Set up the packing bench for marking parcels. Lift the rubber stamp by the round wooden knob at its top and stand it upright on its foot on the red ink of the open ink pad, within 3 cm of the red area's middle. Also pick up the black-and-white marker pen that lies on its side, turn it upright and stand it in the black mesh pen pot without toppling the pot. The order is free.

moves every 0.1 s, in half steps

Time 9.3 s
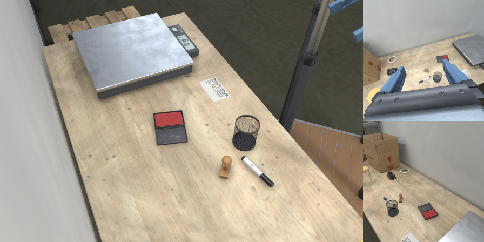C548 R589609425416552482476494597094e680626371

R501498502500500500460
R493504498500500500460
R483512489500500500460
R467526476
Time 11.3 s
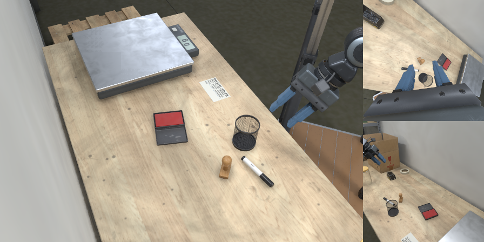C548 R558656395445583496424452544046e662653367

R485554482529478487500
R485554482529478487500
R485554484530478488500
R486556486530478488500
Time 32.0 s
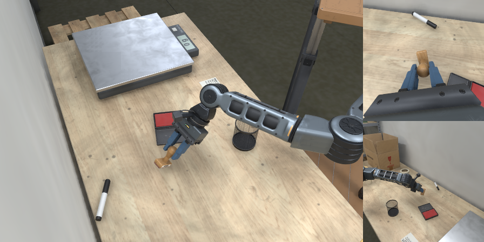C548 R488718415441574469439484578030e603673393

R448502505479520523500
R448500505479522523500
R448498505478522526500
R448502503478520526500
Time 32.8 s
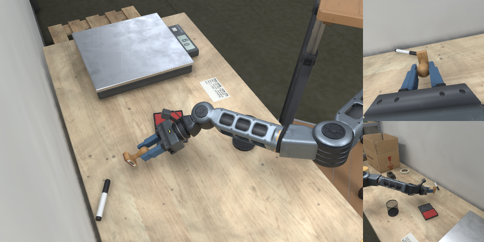C548 R465720417413541472468496595030e598684398

R451506502487510511500
R468502502
R483498500499502503500
R491498499
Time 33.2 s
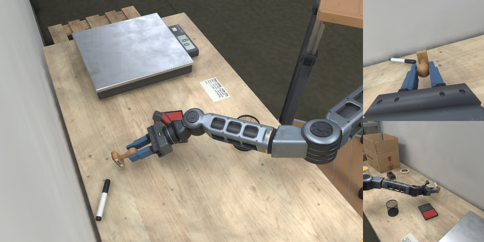C548 R457721417410535475473500596030e594687402

R497498499
R499496503
hold
hold
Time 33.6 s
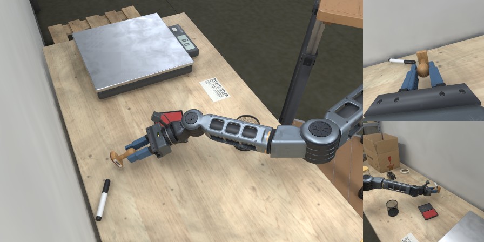C548 R456721417410535475473500596030e594688403

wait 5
R498492494
R493488488
R485484478
R478482470
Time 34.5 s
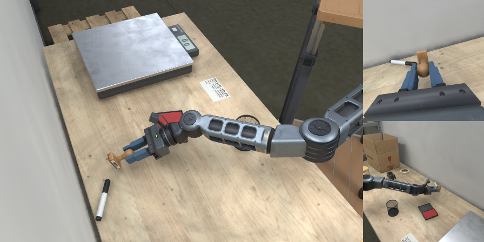C548 R454720415410535475473500596030e593687404

R471482464
R467482459
R467486459
R467490459
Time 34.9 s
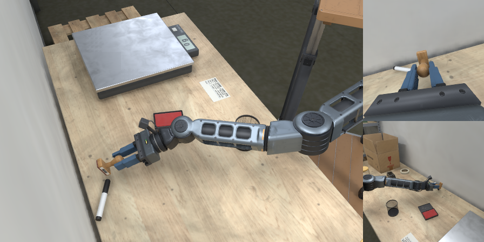C548 R447717406410534475473500596030e589685409

R467502459
R470512462
R480524471
R491530482
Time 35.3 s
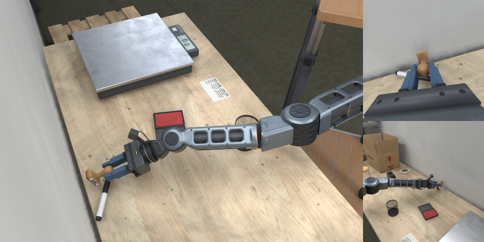C548 R441719399409534475473500596030e583687418

R497528493498498501500
R502520499
R503512501
R504504499
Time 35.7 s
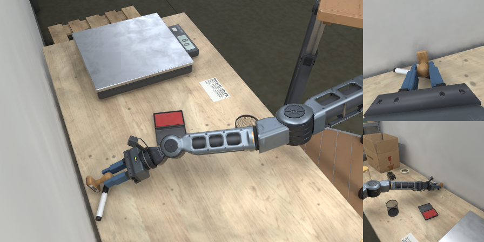C548 R440726397410534474473500596030e582691421

R505498502
R507496502
R511494502
R516494502
